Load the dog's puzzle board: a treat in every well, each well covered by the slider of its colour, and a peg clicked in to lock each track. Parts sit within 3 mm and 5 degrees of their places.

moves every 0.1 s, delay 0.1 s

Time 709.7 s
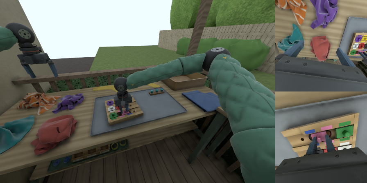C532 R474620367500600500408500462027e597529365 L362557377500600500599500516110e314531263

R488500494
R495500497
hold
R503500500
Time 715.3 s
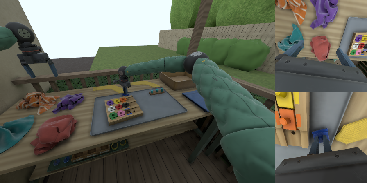C532 R471620430500600500432500573014e578534370 L362557376500600500599500516110e314531263

R509483484500491500500e510489496
R512494477500486500500
R515500473500483500500
R516500471500481500500
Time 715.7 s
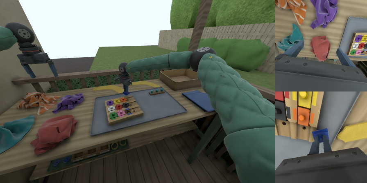C532 R474613424500600500422500563014e584529368 L362557376500600500599500516110e314531263

R515500470499481500500
R515500469499481500500
R516500470500481500500
R516501470500481500500
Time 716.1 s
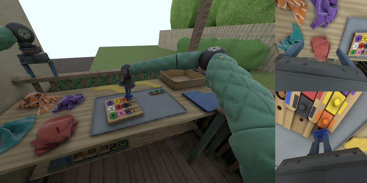C532 R480613411500600500408500538014e595528366 L362557377500600500599500516110e314531263

R515501470499481500500e518499494
R516500470499481500500
R515499471500481500500
R516500470500481500500
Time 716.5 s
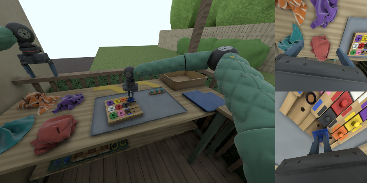C532 R486613400500600500401500513014e604528362 L362557377500600500599500516110e314531263

R516501470499481500500
R516501471499481500500
R514502472500483500500e515501494
R513504475500485500500e511501495
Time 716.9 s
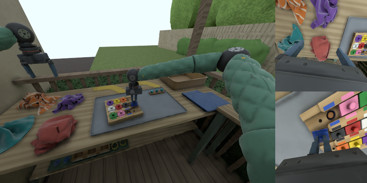C532 R493613387500600500401500483014e613529359 L362557377500600500599500516110e314531263

R510507482500488500500e508503497
R507509488500492500500
R503506494
hold
